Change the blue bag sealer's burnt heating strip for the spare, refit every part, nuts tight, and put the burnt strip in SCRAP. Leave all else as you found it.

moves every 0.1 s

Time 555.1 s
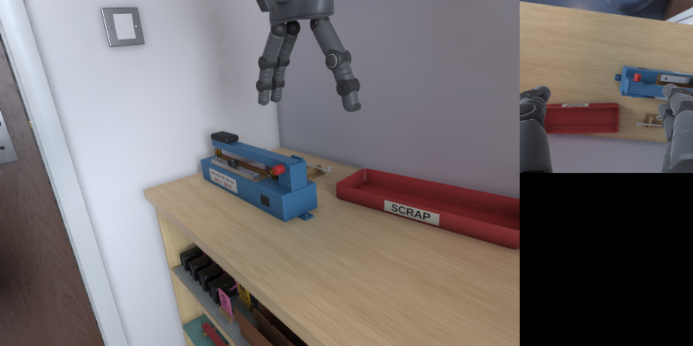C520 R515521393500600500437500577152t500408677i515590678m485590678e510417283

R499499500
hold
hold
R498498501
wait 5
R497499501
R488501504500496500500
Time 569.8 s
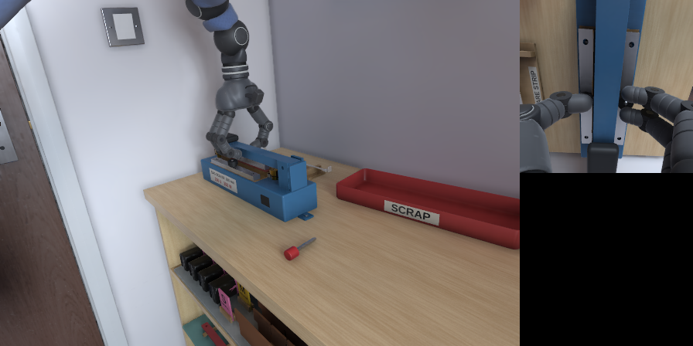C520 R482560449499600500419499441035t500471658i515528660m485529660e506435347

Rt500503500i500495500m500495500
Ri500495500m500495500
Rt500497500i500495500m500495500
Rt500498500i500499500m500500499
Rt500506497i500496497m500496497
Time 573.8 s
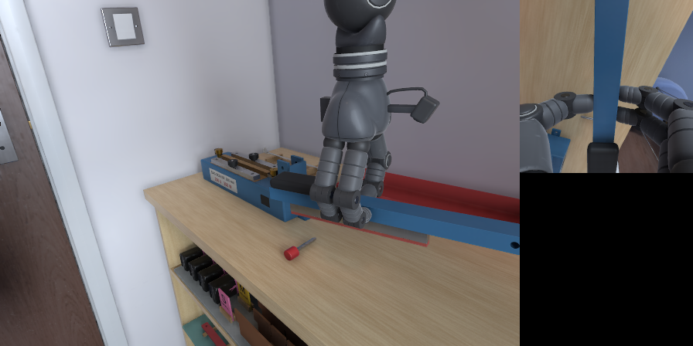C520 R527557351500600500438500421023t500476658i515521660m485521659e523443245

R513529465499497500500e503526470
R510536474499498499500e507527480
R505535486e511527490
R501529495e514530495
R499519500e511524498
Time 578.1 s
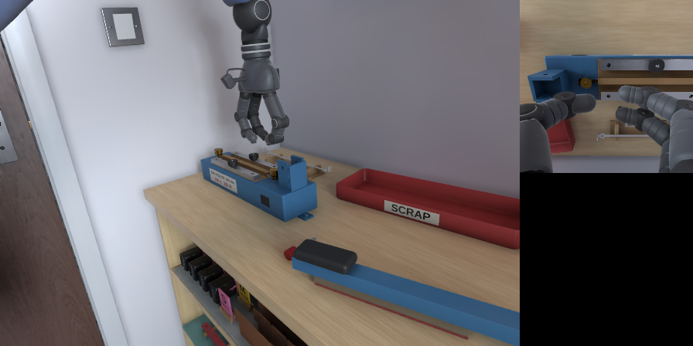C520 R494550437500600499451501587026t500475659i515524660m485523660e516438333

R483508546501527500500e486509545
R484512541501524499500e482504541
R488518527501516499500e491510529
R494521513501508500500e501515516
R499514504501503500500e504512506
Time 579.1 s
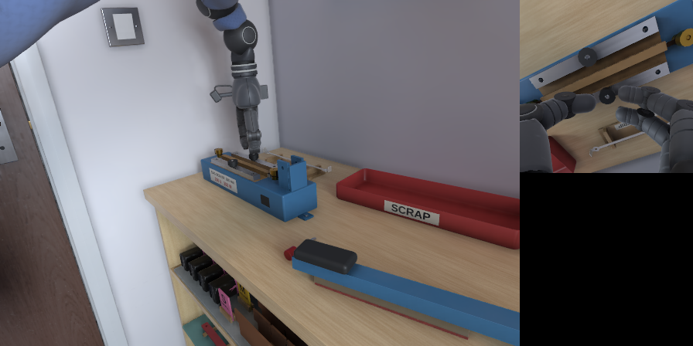C520 R487560455500600500486500599026t500475659i515524660m485524660e510443351

R499513500
R499513500
R499508500t500506500i500496500m500496500
Ri500495500m500495500
Rt500506500i500495500m500495500
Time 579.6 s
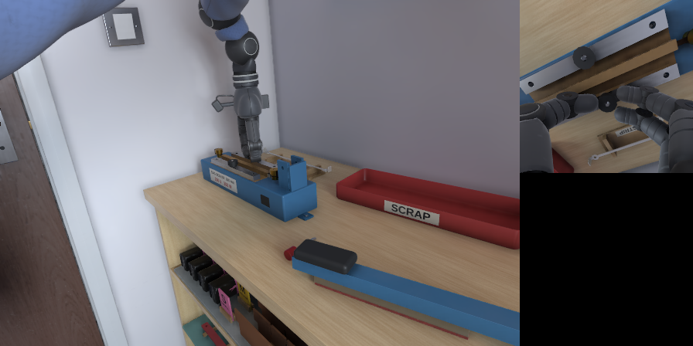C520 R487566455500600500486500599019t500479659i515521660m485521660e511447352

Rt500499500i500495500m500495500
Ri500495500m500495500
Rt500498499i500495500m500495500
Ri500495500m500501500
Rt500501500i500499500m500499500
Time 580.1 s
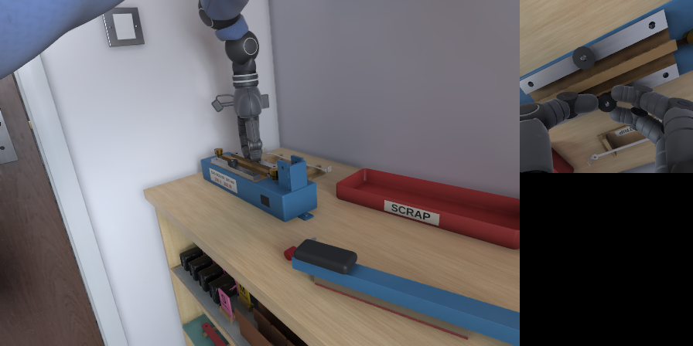C520 R487566455500600500486500599015t500478659i515514660m485516660e511447352

Rt500508496i500495497m500494497
Rt500514493i500491494m500489494
R499499500500497500500t500513493i500490494m500489494
R499499500500482500500t500513494i500490495m500488495
R499498500500466500500t500512494m500489495e492489502
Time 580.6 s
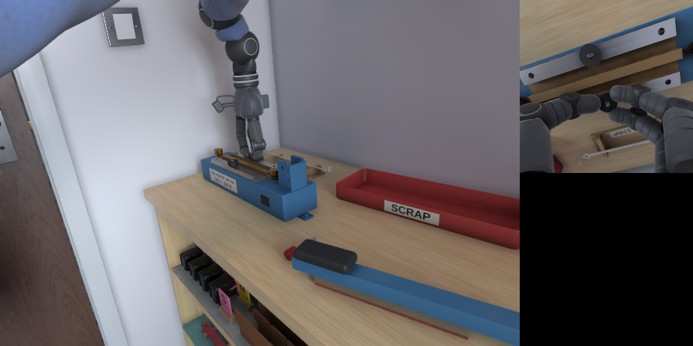C520 R487566455500600500467500595010t500481658i515514659m485514659e511446352

R499498501500459500500t500513494i500489495m500488495
R499498501500457500500t500514492i500488494m500487494e489486503
R499499501501457500500t500516490i500486492m500486492
R499499501501460500500t500517490m500485492e489488503
R499499501500475500500
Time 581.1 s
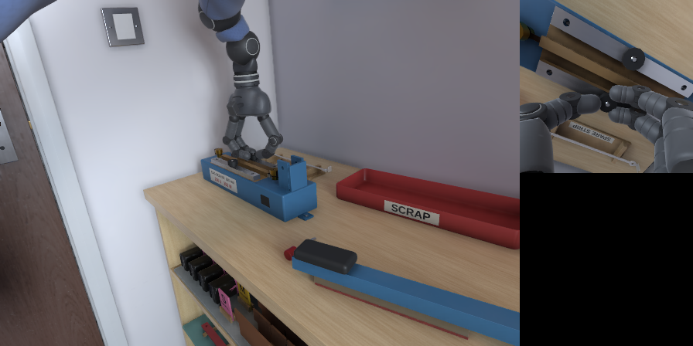C520 R488566455499600500411500546009t500482658i515513659m485514660e504438353

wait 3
Rt500509495i500493496m500492496
Rt500499500i500499500m500499500
R499498500t500499500i500501500m500501500
Rt500498500i500503500m500503500
R499499500t500497500i500504500m500504500
Rt500493500i500510500m500509500
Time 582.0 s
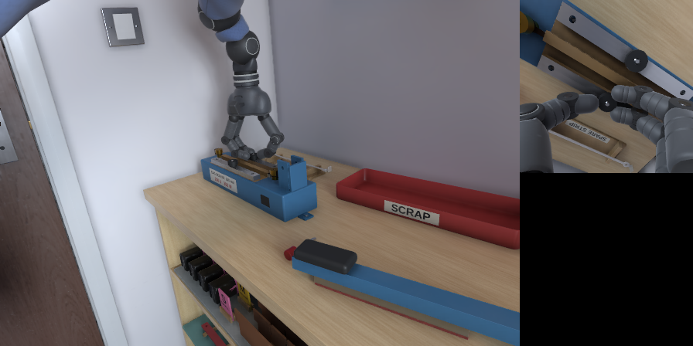C520 R488566455499600500410500544016t500478658i515516660m485517660e504437353

Rt500486501i500517500m500516500
Rt500491500i500513500m500512500
Rt500496501i500507500m500507500
Rt500501500
Rt500501500
hold
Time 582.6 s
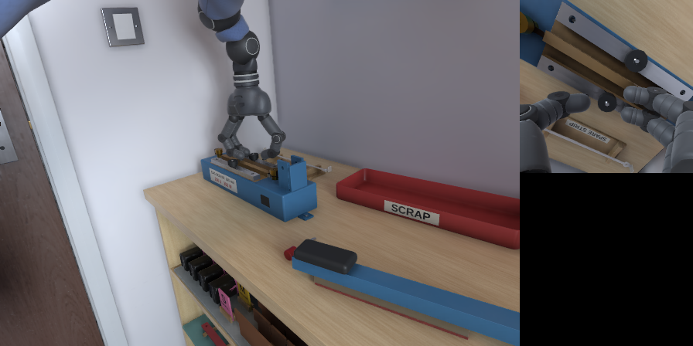C520 R488566455499600500410500544040t500468659i515531660m485531660e504437353

R499498500500507500500
R498497500500520500500
R495497500500529499500
R491497500500532499500e507511501
R490498503500525500500e503508505
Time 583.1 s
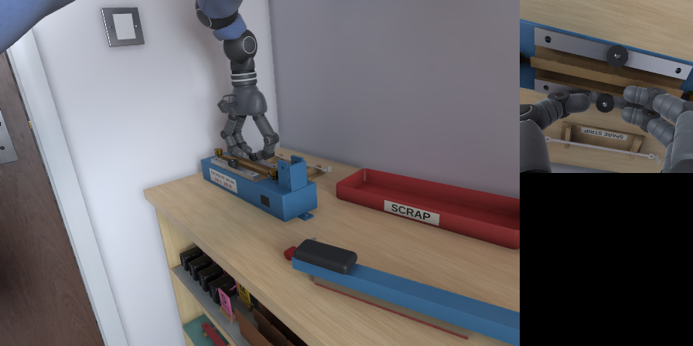C520 R486565455500600500433500574040t500468659i515531660m485531660e507440352

R493498509
R495498511500502500500
R497499506
hold
hold
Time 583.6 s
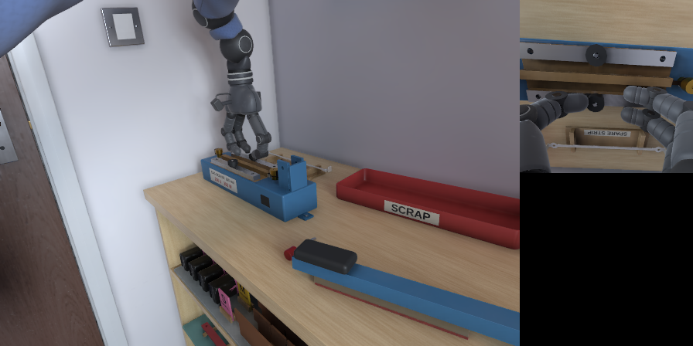C520 R484564458500600500441500581043t500465659i515531660m485531660e506441355

Rt500504499
R501500505
R505499510t500505499
R505499514
R499501517t500507498
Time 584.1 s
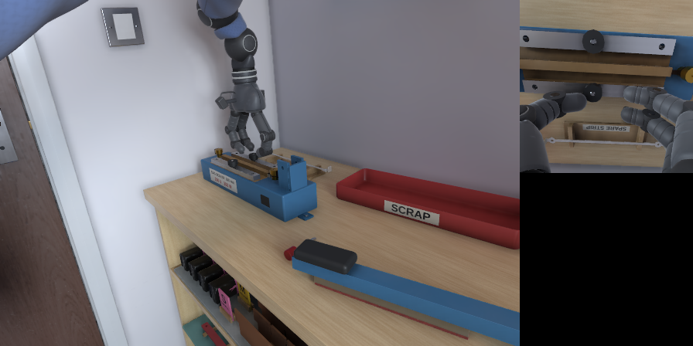C520 R487564461500600500441500581046t500462660i515531660m485531660e505442357

R493501518t500509497
R487501518t500512497
R497501510t500512497
R524501498e506504496
R522499479t500500501e513499480
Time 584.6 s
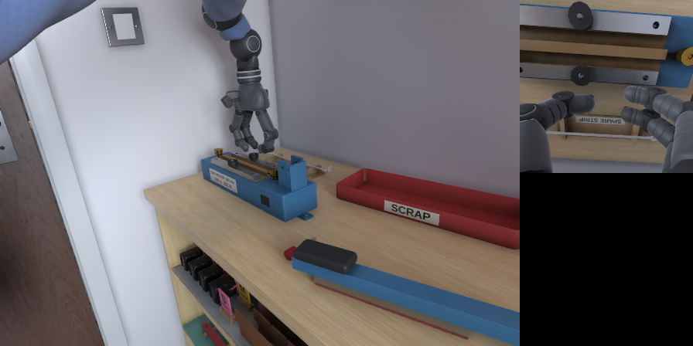C520 R491565466500600499441500581034t500474657i515531660m485531660e502443361

R485499458t500495501e517493468
R467498464
R482497496t500496501
R499500519
R507501520
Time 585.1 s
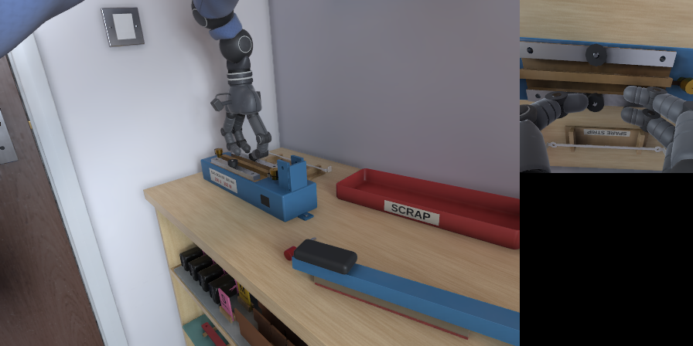C520 R485564459500600500441500581044t500464659i515531660m485531660e506442355

R506499516
R500500516t500506499
R493500518t500507498
R487501518t500510497
R498501510t500511497e496504509
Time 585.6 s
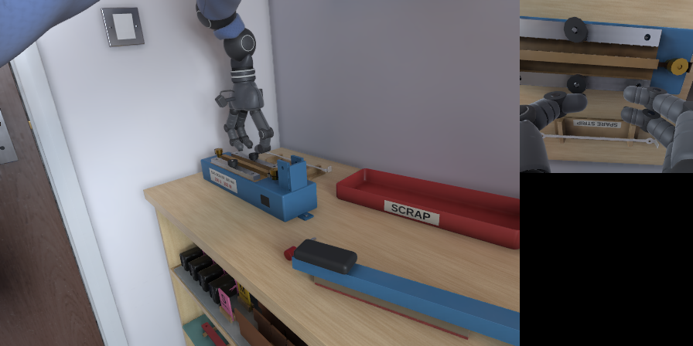C520 R485564467500600499440500580041t500467658i515531660m485531660e502443362

R522501499t500509498e505504497
R521499480t500502500e515500481
R485500458t500497501e519494468
R467498464
R482497495t500497501
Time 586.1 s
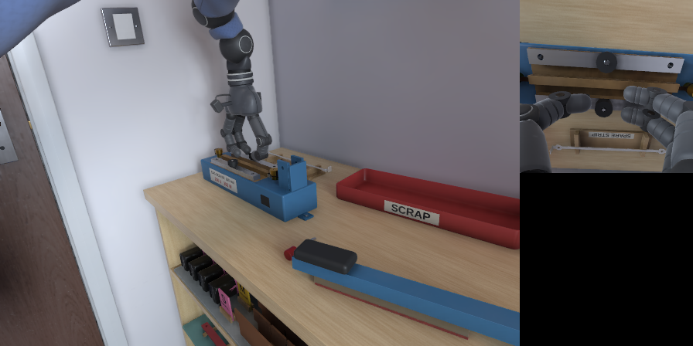C520 R484564454500600501441499581039t500469658i515531660m485531660e507441352

R499499519
R508501520
R506500516
R500500517t500505499
R493500518t500507498
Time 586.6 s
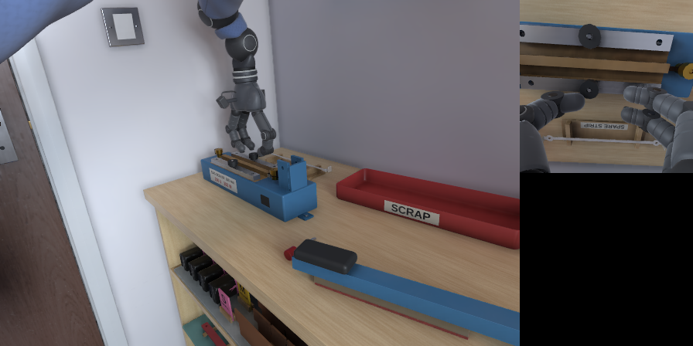C520 R487564463500600500441500581048t500460660i515531660m485531660e504442358

R487501518t500510498e490504516
R497501510t500512497
R522500498t500509498
R521499480t500502500
R485499458t500497501e518493468
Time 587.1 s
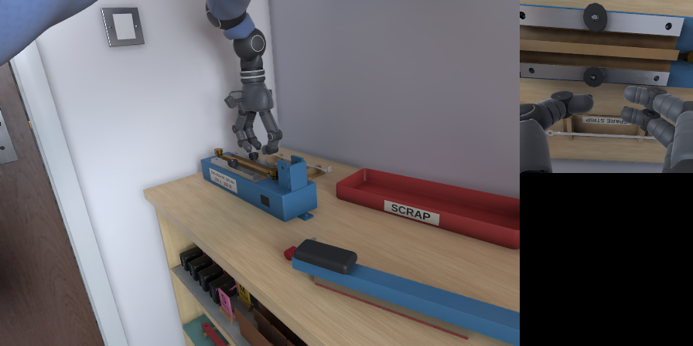C520 R490565461500600500441500581036t500472658i515531660m485531660e504443358

R467498464t500496501
R482497496
R499499519
R508501520
R506500516
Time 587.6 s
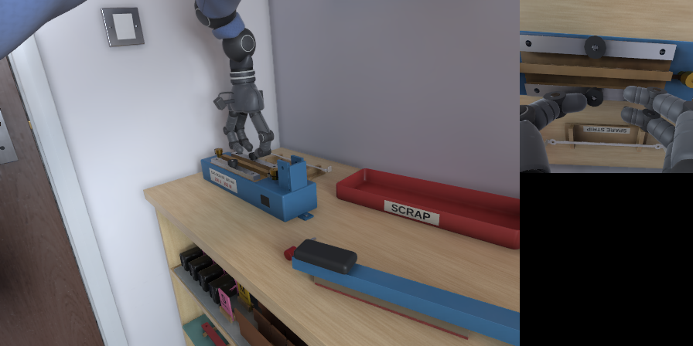C520 R486564460500600500441500581045t500463659i515531660m485531660e505442356

R500500517t500505499
R493500518t500507499
R487501517t500510498e491504516
R497501510t500510498e496503509
R521501499t500509499e506505497
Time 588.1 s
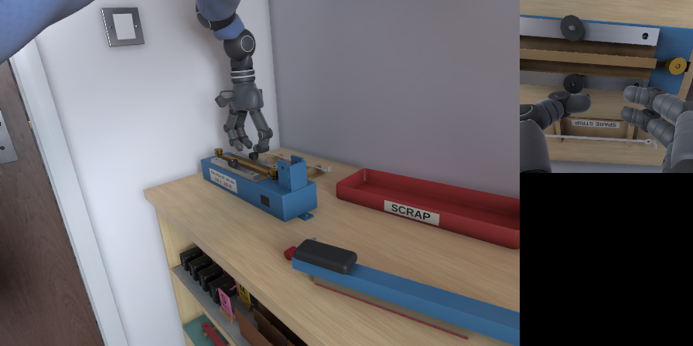C520 R485564467500600499440501580039t500469658i515531660m485531660e501443363

R521499480t500502500
R486499458t500498501
R467498464t500496501e511494477
R482497495e498499502
R496499516t500498500e493504516
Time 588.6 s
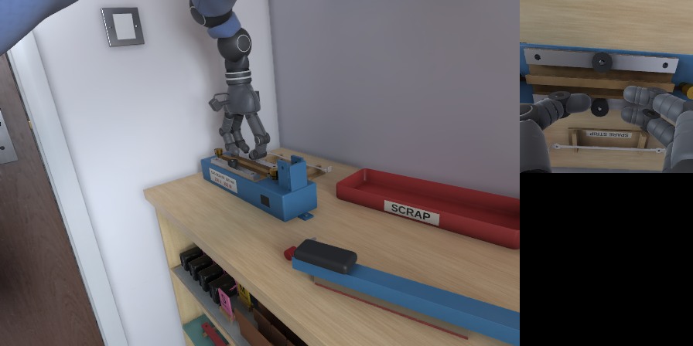C520 R484564456500600500441500581040t500468659i515531660m485531660e506441353

R501501513
hold
R499499501t500504499
Rt500504499
R501499505t500505499
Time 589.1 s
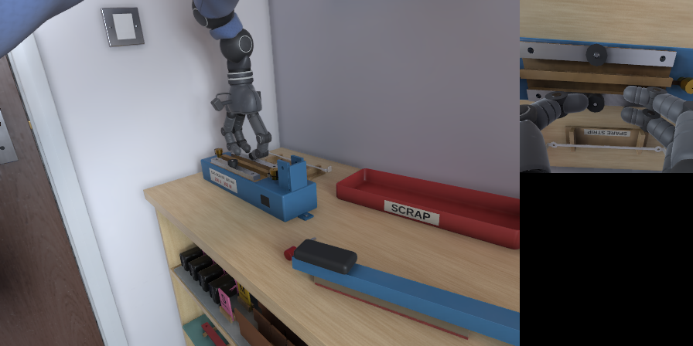C520 R485564458500600500441500581043t500465659i515531660m485531660e505441355

R505499510
R505499514t500506499
R499499518
R492500519t500509498
R486501517t500511497
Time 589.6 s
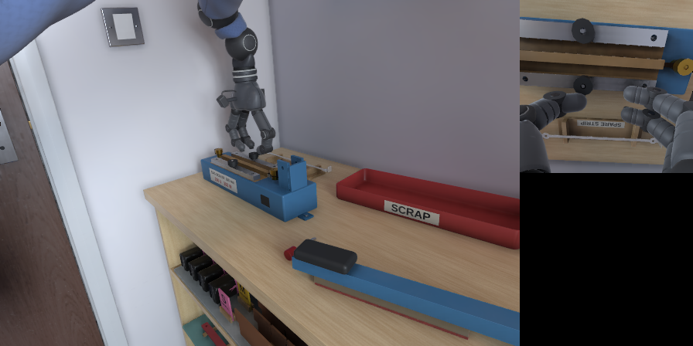C520 R486564465500600500441500580043t500465659i515531660m485531660e503443360

R497501509t500511497
R523501499e505504497
R522499480t500500501e513499481
R485498458t500496501e518493468
R466498464t500495501e512494477
